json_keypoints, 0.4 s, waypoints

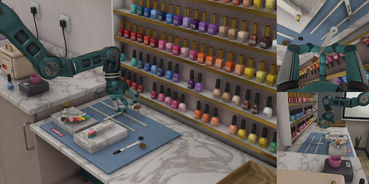R 538 -213 924, 45 -19 -87, 89 13 44, 13, tips 0 -16 137, 12 7 137, -13 7 136. Base. Camera -672 -1148 1709, 73 53 -43, 59 -81 -1
{"arm": {"points": [483.4, -189.8, 1028.6, 523.0, -215.2, 916.9, 552.6, -210.9, 931.4], "thumb": [0.0, -16.3, 137.2], "index": [11.9, 6.8, 136.8], "middle": [-12.9, 7.4, 136.0]}, "base": [0.0, 0.0, 0.000]}

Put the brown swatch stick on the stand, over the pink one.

{"arm": {"points": [445.1, -190.1, 1022.8, 490.7, -215.4, 913.6, 513.2, -228.0, 930.2], "thumb": [0.0, -14.2, 136.1], "index": [11.1, 6.0, 136.0], "middle": [-12.1, 7.2, 135.6]}}
